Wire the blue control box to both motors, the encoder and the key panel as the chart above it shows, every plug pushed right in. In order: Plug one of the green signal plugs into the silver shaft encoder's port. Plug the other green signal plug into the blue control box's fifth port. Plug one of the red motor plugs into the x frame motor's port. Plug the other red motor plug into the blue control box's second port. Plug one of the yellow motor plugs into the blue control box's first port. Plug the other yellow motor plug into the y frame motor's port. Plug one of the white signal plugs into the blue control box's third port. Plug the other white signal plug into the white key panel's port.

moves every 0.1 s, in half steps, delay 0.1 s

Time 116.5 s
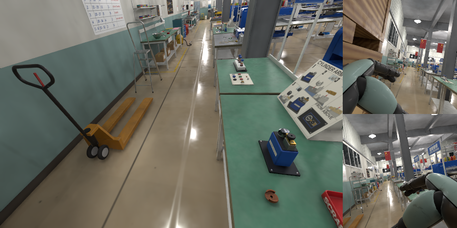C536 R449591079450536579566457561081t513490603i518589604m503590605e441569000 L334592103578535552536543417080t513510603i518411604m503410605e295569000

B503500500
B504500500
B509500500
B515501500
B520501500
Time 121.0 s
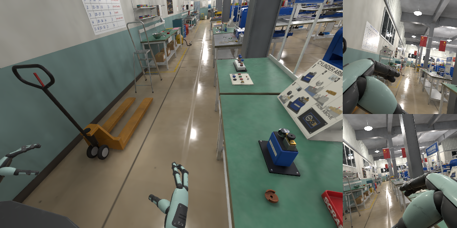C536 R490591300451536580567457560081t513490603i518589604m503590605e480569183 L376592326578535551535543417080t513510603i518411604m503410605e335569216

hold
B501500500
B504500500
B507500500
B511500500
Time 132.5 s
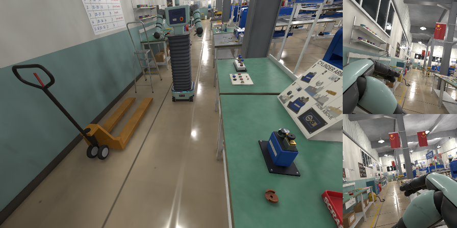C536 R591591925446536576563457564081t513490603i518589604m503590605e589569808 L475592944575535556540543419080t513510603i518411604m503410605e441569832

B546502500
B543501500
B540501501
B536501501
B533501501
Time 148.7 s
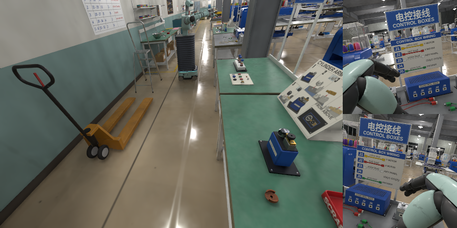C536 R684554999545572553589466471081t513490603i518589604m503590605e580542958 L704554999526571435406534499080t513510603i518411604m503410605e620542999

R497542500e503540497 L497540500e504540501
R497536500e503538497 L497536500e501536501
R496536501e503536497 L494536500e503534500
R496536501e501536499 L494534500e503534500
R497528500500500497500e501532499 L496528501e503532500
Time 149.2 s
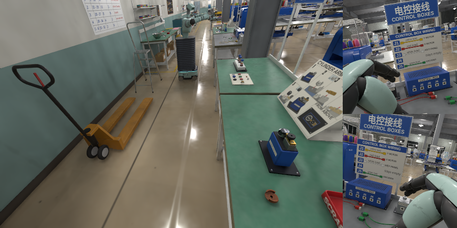C536 R684565999544572553590467471081t513490603i518589604m503590605e580552957 L704565999526571435406534499080t513510603i518411604m503410605e620552999

R496518501e500524500 L496518501e503524500
R496506501e500514500 L496508501e503516500
R494498500e501506499 L494500500e501506499
hold
hold
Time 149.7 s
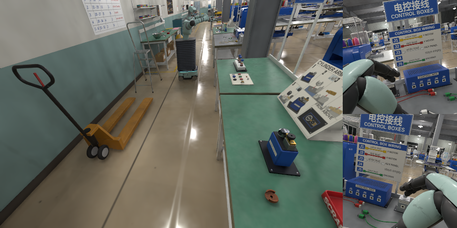C536 R684569999545571553589466471081t513490603i518589604m503590605e580556957 L704570999526571435406534499080t513510603i518411604m503410605e619556999

L499500501
hold
hold
Ri499500500m500489500
Ri497500500m500467492
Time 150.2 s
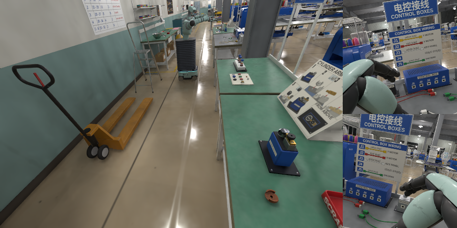C536 R684570999545571553589466471081t513490603i518589604m503590605e580556957 L703570999526571435406534500080t513510603i518411604m503410605e619556999

Ri496500500m501452473
Ri496500500m502459461
Rm502478465
hold
Rm500499493
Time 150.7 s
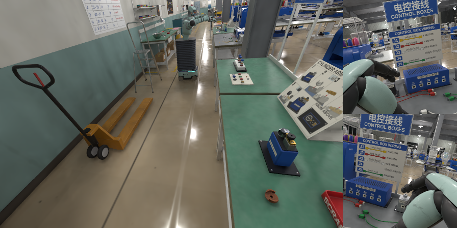C536 R684570999545571553589466471062t513490603i514589604m505539575e580556957 L703570999526571435406534500080t513510603i518411604m503410605e619556999

Rm500500498
B502501500
B508504499
B517508498
L506504503500500500500 B527512497
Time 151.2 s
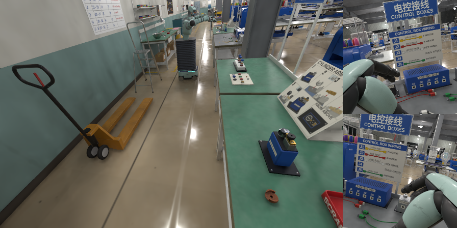C536 R684569999545571554589465471060t513489603i513588604m505537563e581557957 L704569999526571435406535500080t513510603i518411604m503410605e621556999

B537517497
B545521496
B551523495
B555525494
B558527494
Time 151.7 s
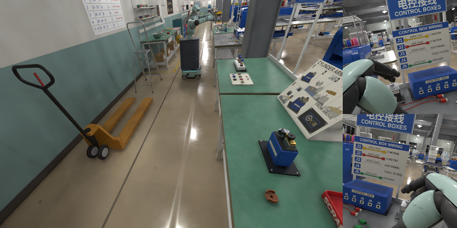C536 R703570999546571553589466470060t513489603i513588604m505537563e602557963 L725570999526571435406535501080t513510603i518411604m503410605e646556999

B560528494
B560527494
B557525495
B552524495
L493494499 B545521495
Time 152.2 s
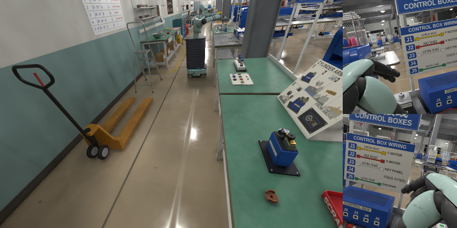C536 R739570999547572552588466467060t513489603i513588604m505537563e633557972 L763570999524571434406534503080t513510603i518411604m503410605e682556999

B538517496
B529513498
B519509498
B509504499
hold
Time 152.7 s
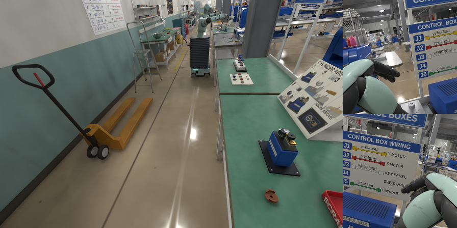C536 R758570999547572551588466466060t513489603i513588604m505537563e650556976 L784570999523571434406534504080t513510603i518411604m503410605e703555999

hold
hold
hold
hold
hold
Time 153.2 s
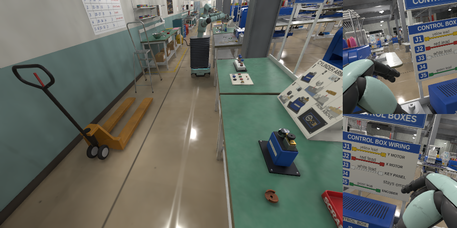C536 R757569999548571551588465466060t513489603i513588604m505537563e651557976 L783569999523571434406535504080t513510603i518411604m503410605e704556999

hold
hold
R499506501501500501500t500504501i500495501
R506518506501498504500t500510501i500490501
R514534509503496506500t500511501i500488501
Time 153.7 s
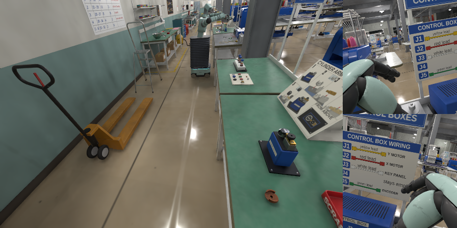C536 R758570999548571551588466466060t513489603i513588604m505537563e652557976 L784570999523571434406535504080t513510603i518411604m503410605e704556999

R520550511503496508500t500513500i500491499
R524566516503496511500t500512500i500492499
R527574518504494513500t500512500i500490500
R527576518506494511500t500513500i500488500
R528576517506494511500t500511500i500488500
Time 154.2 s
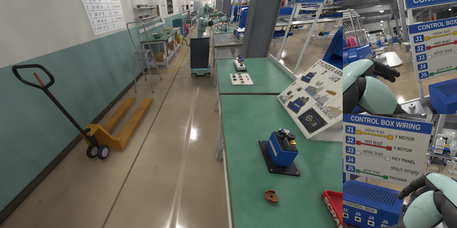C536 R763584999540574555591474469035t513506604i513572605m505537563e661568976 L784570999523571434406534504080t513510603i518411604m503410605e704556999

R528578517504494513500t500509500i500495500
R528578520506494514500t500507500i500495500
R528580520506494514500t500503500i500496500
R528586517504494513500t500499500i500498500
R528592517503494511500t500509498i501490498m500500499
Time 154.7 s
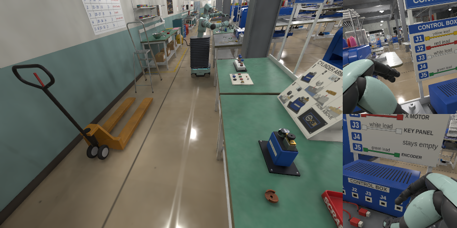C536 R771606999526574561596488474015t513520605i513559606m505536562e673582979 L784570999523571434406535504080t513510603i518411604m503410605e704556999

R525594517503494511500t500501500i500499500m499500500
R518584513504496510500t500508498i500492498m500500499
R513566507503498506500t500497501i499504501m500500501
R507540504500500503500
R500518503
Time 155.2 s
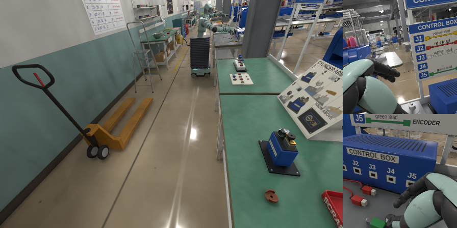C536 R779633999514574566598499479006t513526604i513552604m505536562e681594986 L784570999523571434406534504080t513510603i518411604m503410605e704556999

R497504500
hold
hold
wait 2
R499496499
hold
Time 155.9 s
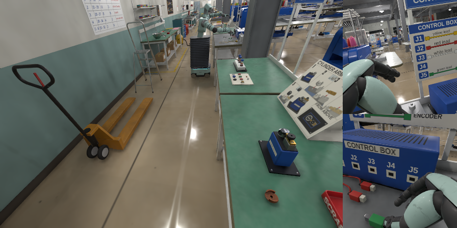C536 R779635999514574565598500479012t513522605i513557606m505536563e682595986 L784570999523571434406534504080t513510603i518411604m503410605e704556999

hold
hold
R500500506
R503504514
R503510525
R504516533
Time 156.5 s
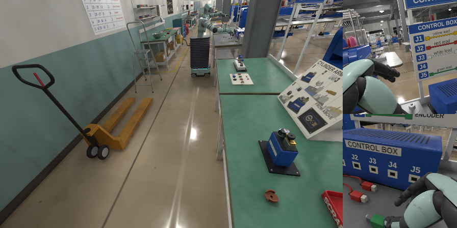C536 R780636999514574565598500479012t513522605i513557606m505536563e682596987 L784570999523571434406535504080t513510603i518411604m503410605e704556999

R506524531500498500500
R504530524
R501530513
R499526504
R499518501
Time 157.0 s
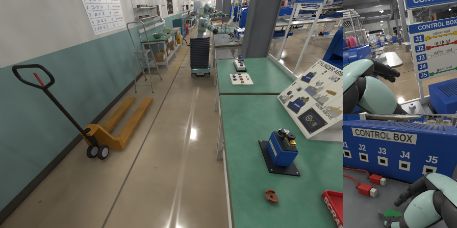C536 R781644999513574566598500480012t513522605i513557606m505536563e686601991 L784570999523571434406534504080t513510603i518411604m503410605e704556999

R497510500
hold
hold
Rt500504500i500496500
Rt500507500i501494500
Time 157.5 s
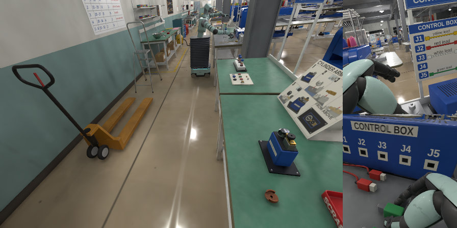C536 R781647999514574565598500480012t513522605i513557606m505536563e686603992 L784570999523571434406535504080t513510603i518411604m503410605e704556999

Ri501494500
Rt500506500i501493500
Rt500504499i500495499m500500499
Rt500510496i501489496m500500498
Rt501517493i502483492m500500497
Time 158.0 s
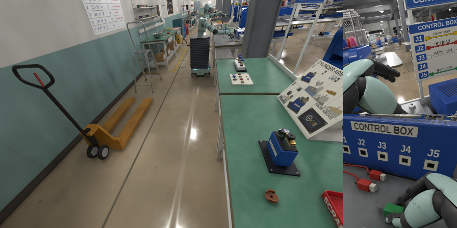C536 R781647999514574565598500480005t513527605i513551606m505537562e686603992 L784570999523571434406535504080t513510603i518411604m503410605e704556999

Rt502519493i503483493
Rt502519493i503483493m500500497
hold
Rm500500497
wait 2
R499484501m500500497
R497468500
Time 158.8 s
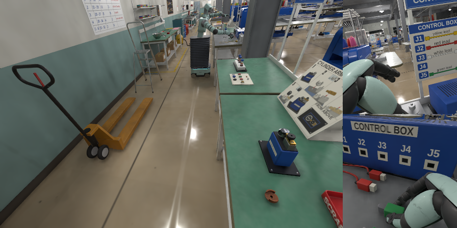C536 R781647999514574565598500480004t513527604i513550605m505537557e686603992 L784570999523571434406535504080t513510603i518411604m503410605e704556999

R493444499501502501500
R489426494504504504500m500500498
R484426487511510508500
R482438479518516513500
R486462469527522518500
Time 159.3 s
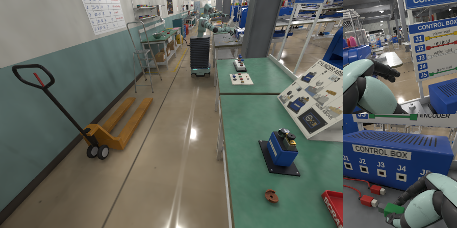C536 R779632999514572568597504476004t512528604i513550605m505537554e684595988 L784570999523571434406535504080t513510603i518411604m503410605e704556999

R490484459533526521500
R494496455534528520500
R496502453534528523500
R496502453534528523500
R496500456534530523500
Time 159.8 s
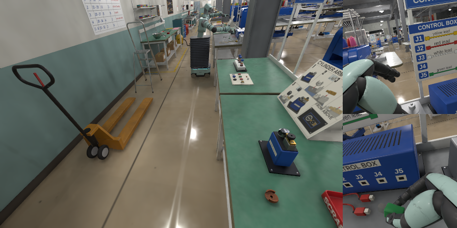C536 R778627999520553582585532458004t512528604i513550605m505537553e678594984 L784570999523571434406534504080t513510603i518411604m503410605e704556999

R496502456534530523500
R496502456534530523500e489514500
R496502456533530521500
R496500456533528521500
R496500456534528523500
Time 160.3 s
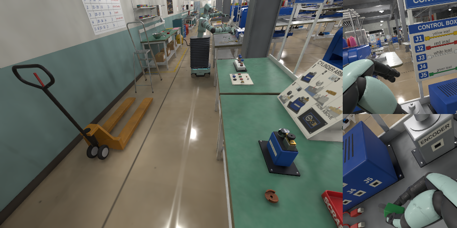C536 R777628999535531588562563453004t512528604i513550605m505537553e673596983 L784570999523571434406534504080t513510603i518411604m503410605e704556999

R494502458533530524500
R496500459533530524500
R496500459534530523500
R496502456533530521500
R497506458533528521500
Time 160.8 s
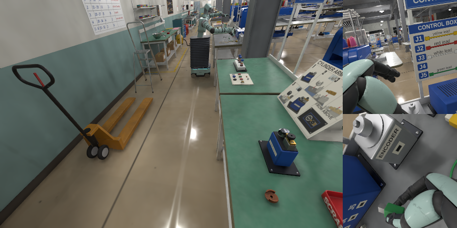C536 R778628999554514583533588464004t512528604i513550605m505537553e671597983 L784570999523571434406535504080t513510603i518411604m503410605e704556999

R500512458534528523500
R506518458534530523500
R513524459530528521500
R518526462527524518500
R521522470520520514500
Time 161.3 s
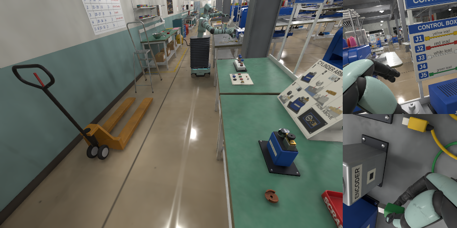C536 R780633998573503568506599489004t512528604i513550605m505537553e673599984 L784570999523571434406535504080t513510603i518411604m503410605e704556999

R520518480513514510500
R513510490506506506500t503519493m500501499
R507502496501502501500
hold
hold
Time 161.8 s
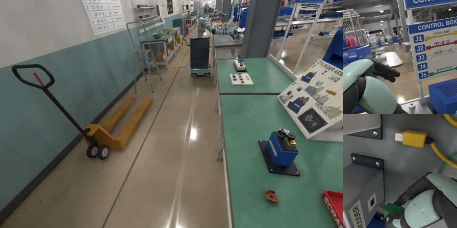C536 R785637993580502560497600500004t513528604i513550605m505538553e679600987 L784570999523571434406535504080t513510603i518411604m503410605e704556999

hold
hold
R506500497501500499500
R511504494503498497500
hold
hold
